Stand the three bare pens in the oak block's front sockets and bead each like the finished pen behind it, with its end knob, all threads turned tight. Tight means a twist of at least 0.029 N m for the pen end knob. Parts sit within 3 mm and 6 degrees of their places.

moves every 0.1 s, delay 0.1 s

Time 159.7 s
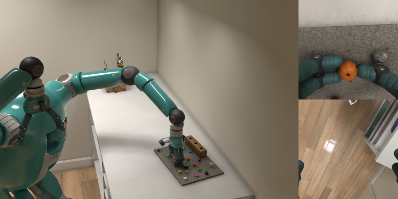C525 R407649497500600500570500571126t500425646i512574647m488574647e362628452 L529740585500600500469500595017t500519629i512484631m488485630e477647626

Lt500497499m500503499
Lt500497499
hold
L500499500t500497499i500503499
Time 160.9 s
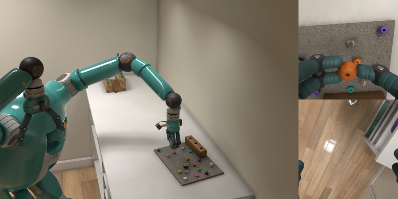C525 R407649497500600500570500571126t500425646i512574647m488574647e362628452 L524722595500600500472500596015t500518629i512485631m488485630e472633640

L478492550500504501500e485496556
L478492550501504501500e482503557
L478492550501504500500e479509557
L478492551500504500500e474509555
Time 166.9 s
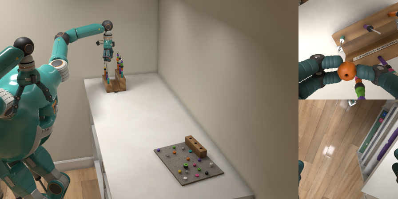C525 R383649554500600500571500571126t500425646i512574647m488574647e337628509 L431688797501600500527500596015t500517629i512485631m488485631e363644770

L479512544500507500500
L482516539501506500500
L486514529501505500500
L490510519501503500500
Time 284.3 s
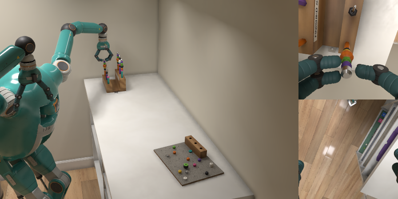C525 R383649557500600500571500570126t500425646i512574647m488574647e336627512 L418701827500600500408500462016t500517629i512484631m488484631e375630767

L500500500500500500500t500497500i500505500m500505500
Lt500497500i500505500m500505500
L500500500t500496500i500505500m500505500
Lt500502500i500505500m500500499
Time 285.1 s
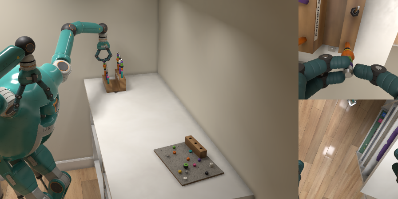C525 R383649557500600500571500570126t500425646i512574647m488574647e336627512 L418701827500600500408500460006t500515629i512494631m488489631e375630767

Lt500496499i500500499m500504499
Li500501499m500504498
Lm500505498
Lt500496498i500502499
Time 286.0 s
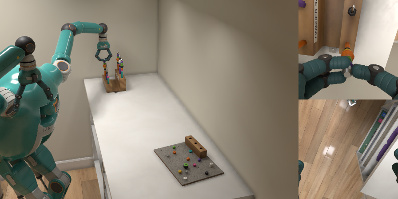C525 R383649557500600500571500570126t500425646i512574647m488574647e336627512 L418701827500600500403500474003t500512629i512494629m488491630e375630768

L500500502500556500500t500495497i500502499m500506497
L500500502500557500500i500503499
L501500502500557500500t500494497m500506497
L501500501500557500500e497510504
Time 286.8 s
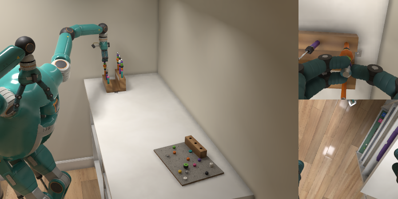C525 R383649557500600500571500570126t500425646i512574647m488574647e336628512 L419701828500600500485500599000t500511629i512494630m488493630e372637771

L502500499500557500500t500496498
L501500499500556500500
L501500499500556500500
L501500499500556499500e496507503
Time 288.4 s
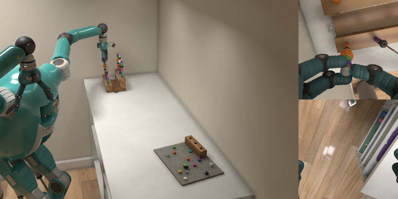C525 R383649557500600500571500570126t500425646i512574647m488574647e336627512 L420700826500600500489500401000t500511629i512489632m488498629e367646773

L498501500499512501500t500496497i500509496
L499501500500502501500t500495497m500499500
hold
hold
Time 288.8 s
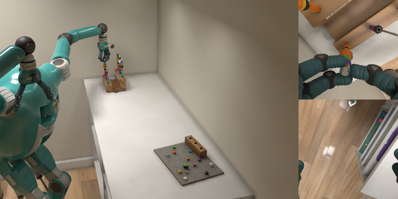C525 R383649557500600500571500570126t500425646i512574647m488574647e336627512 L419700826500600500460500408000t500510629i512489632m488499628e367647773

Lt500498498i500506496m500496501
Lt500504500i500499498m500489502
Lt500507502i500495499m500485503
Lt500508502i500495499m500485503
Lt500505501i500496500m500488503
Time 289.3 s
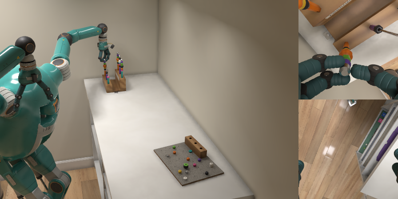C525 R383649557500600500571500570126t500425646i512574647m488574647e336627512 L419701826500600500461500408006t500513629i512487631m488492629e366647773

Li500498500m500495501
Lm500499500
L500500500m500501500
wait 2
Lt500503500i500496500m500497500
L500497500
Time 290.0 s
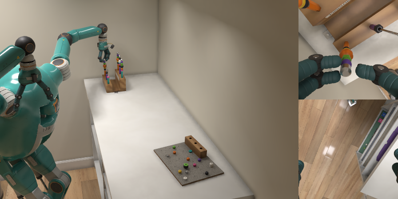C525 R383649557500600500571500570126t500425646i512574647m488574647e336627512 L419701826500600500461500408018t500518630i512483631m488483631e367647773

L501488499i500497500
L503479495500498500500t500499500i500501500m500501500e501496499
L510476481500493500500t500496499i500503499m500503499
L517478466500488500500t500496500i500504500m500504500
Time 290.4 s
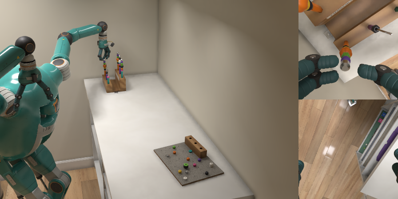C525 R383649557500600500571500570126t500425646i512574647m488574647e336627512 L419696826500600500462500408023t500521630i512480631m488480631e367645773

L521482457500485500500t500498499i500501499m500501499
L524485454500484500500t500497498i500503499m500503499
L525487452499483500500t500501500i500501500m500501500e502495498
L526488451499483500500t500499499i500503499m500503499e506497499
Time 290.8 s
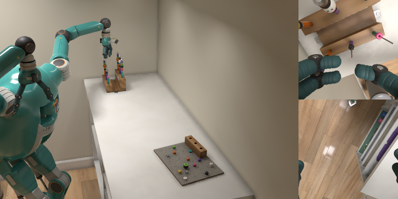C525 R383649557500600500571500570126t500425646i512574647m488574647e336627512 L428687808500600501482501402016t500517629i512483630m488483630e364641771

L525489452499483500500t500502501i500499501m500499501e509495499
L525492451499482500500t500498500i500501500m500501500e513494499
L525497451500482500500t500500501i500500501m500500501e515496500
L526501451500483500500
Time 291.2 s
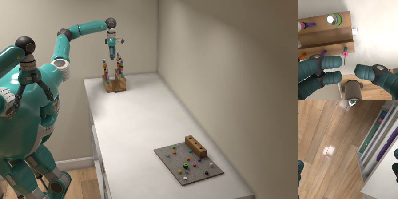C525 R383649557500600500571500570126t500425646i512574647m488574647e336628512 L439683787500600500508500400015t500517629i512484630m488485630e368639771

L526506452499483500500
L526510452499482500500
L525511452499482500500
L525511452500483500500
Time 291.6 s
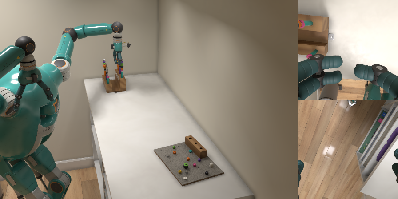C525 R383649557500600500571500570126t500425646i512574647m488574647e336627512 L451685765500600500533500406014t500516629i512485631m488485631e377637771

L524510455500484500500
L521509460500485499500
L516507470499489499500
L510505480499493500500
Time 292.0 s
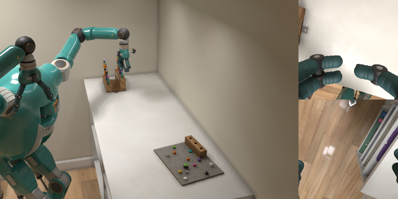C525 R383649557500600500571500570126t500425646i512574647m488574647e336628512 L461689746500600501555501416014t500516629i512485631m488485631e391638770

L505502489500496500500
hold
L500500500
hold
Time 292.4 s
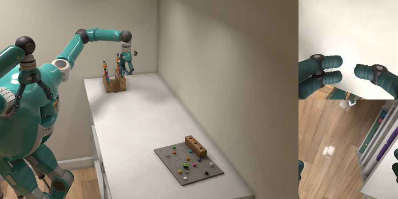C525 R383649557500600500571500570126t500425646i512574647m488574647e336627512 L464691740500600500560500420014t500516629i512485631m488485631e395639769

hold
B502497500
B506493500
B509489500
B513484500
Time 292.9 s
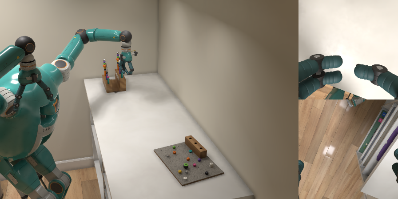C525 R383649556500600500571500570126t500425646i512574647m488574647e337628510 L464691739500600500560500420014t500516629i512485631m488485631e396639767

B517480500
B520476500
B522472500
B525469501
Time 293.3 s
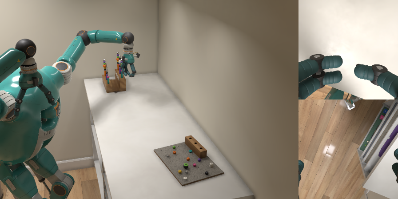C525 R387649546500600500571500570126t500425646i512574647m488574647e341628500 L468691729500600500560500420014t500516629i512485631m488485631e400639757

B527467501
B528466500
B529465500
B530463500
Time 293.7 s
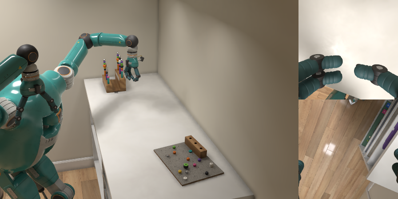C525 R395649528500600500571500570126t500425646i512574647m488574647e348628483 L475691711500600500560500420014t500516629i512485631m488485631e406639740

B530463500
B530463500
B529465501
B528466501
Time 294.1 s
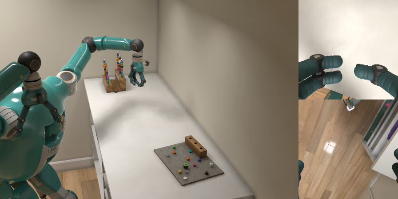C525 R402649509500600500571500570126t500425646i512574647m488574647e356628464 L483691692500600500560500420014t500516629i512485631m488485631e414639721

B526469500
B523472500
B520475500
B518478500
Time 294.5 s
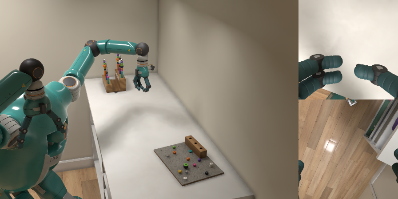C525 R409649492500600500571500570126t500425646i512574647m488574647e363628447 L490691675500600500561500420014t500516629i512485631m488485631e421639704

B515482500
B511487500
B507491500
hold
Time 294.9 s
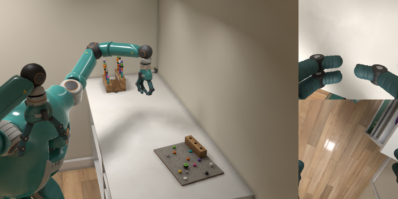C525 R414649482500600500571500570126t500425646i512574647m488574647e367628437 L494691665500600500561500420014t500516629i512485631m488485631e425639694

hold
hold
hold
hold
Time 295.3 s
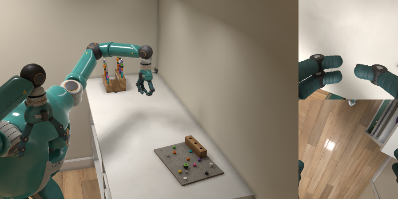C525 R413649482500600500571500570126t500425646i512574647m488574647e367628436 L494691665500600500561500420014t500516629i512485631m488485631e425639693

hold
hold
hold
L505504492500494500500
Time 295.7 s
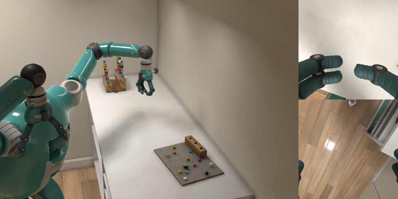C525 R414649481500600500571500570126t500425646i512574647m488574647e367628436 L494691665500600500561500420014t500516629i512485631m488485631e425639693

L511508482500488500500
L517512473500482500500
L522514466500477500500
L525516462500474500500
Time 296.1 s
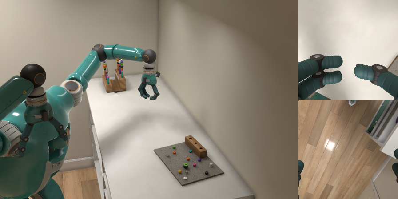C525 R414649481500600500571500570126t500425646i512574647m488574647e367628436 L500694656500600500576500435014t500516629i512485631m488485631e432641692

L526517459500473500500
L525517459500472500500
L525518458500472500500
L526518458500472499500
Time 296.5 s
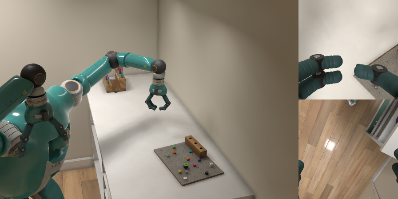C525 R414649481500600500571500570126t500425646i512574647m488574647e367628436 L511702638499600500596501471014t500516629i512485631m488485631e450648685

L526517459500472499500e535513471
L526517459500472500500
L525517459500472500500
L525518459500471499500
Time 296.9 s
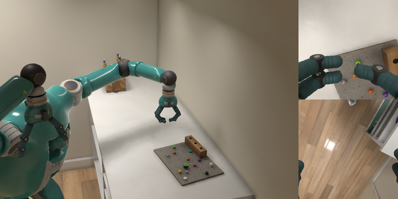C525 R414649481500600500571500570126t500425646i512574647m488574647e367627436 L522709620499600500599501512014t500516629i512485631m488485631e466655672

L526518459500471499500
L525518459500472500500
L525518458500472500500
L525518459500472499500
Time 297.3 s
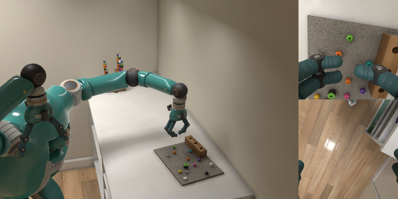C525 R414649481500600500571500570126t500425646i512574647m488574647e367627436 L534717602499600500585501553014t500516629i512485631m488485631e478661655

L524519460500473499500
L520522466500478500500
L515526475500483500500
L509524487500490499500
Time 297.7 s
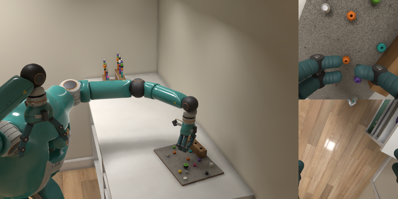C525 R414649481500600500571500570126t500425646i512574647m488574647e367627436 L544726586499600500560501580014t500516629i512485631m488485631e485667634

L504519496
L501510500
L500503500
L500500500500500500500
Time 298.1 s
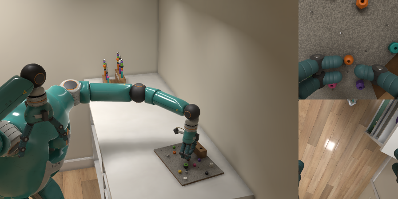C525 R414649481500600500571500570126t500425646i512574647m488574647e367627436 L545733584500600500556500583014t500516629i512485631m488485631e486671629

hold
hold
L499507501
L499514503
L500516503
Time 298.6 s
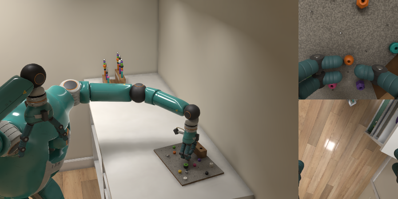C525 R414649481500600500571500570126t500425646i512574647m488574647e367627436 L545734584500600500556500583014t500516629i512485631m488485631e486671629

L501512501
L501507500
L500502500
hold
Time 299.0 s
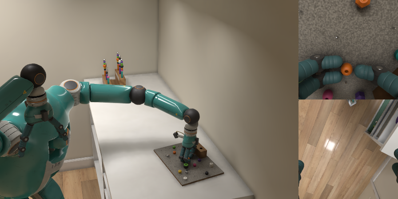C525 R414649481500600500571500570126t500425646i512574647m488574647e367627436 L545739584500600500555500583014t500516629i512485631m488485631e486674629

L500501501500500500500t500496500i500504500m500504500
Lt500495500i500505500m500505500
Li500505500m500505500
Lt500496500i500505500m500505500
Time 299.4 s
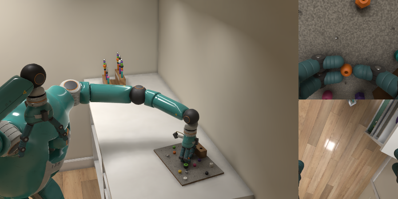C525 R414649481500600500571500570126t500425646i512574647m488574647e367627436 L545739585501600500555500583009t500514629i512487631m488487631e486674630

Lt500501500i500501500m500501500
Lt500499499i500501499m500502499
Lt500498498i500502498m500502498
hold
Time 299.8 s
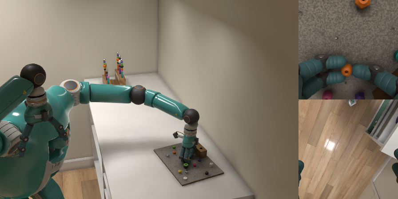C525 R414649481500600500571500570126t500425646i512574647m488574647e367627436 L545739585500600500556500583006t500513630i512489631m488489631e486674630

Lt500497499i500503499m500503499
Lt500497499
hold
L500499499
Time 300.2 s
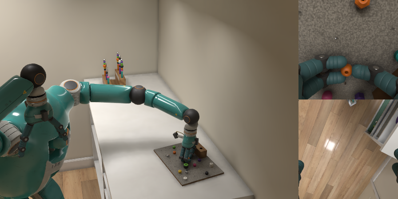C525 R414649481500600500571500570126t500425646i512574647m488574647e367627436 L545739585500600500555500583005t500512629i512490631m488490631e486674630

L500490499
L500479499
L499465500
L497457504
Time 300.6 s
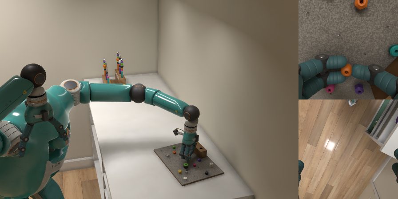C525 R414649481500600500571500570126t500425646i512574647m488574647e367627436 L545733584500600500555500583005t500512629i512490631m488490631e486672630

L490460518
L482470533
L476482544500499500500
L474491548
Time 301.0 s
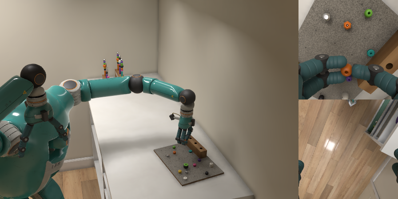C525 R414649481500600500571500570126t500425646i512574647m488574647e367627436 L539718594501600500555499583005t500512629i512490631m488490631e484664641

L473494549500498501500
L473494548
L473494548e470484544
L473494549500499501500e468484541
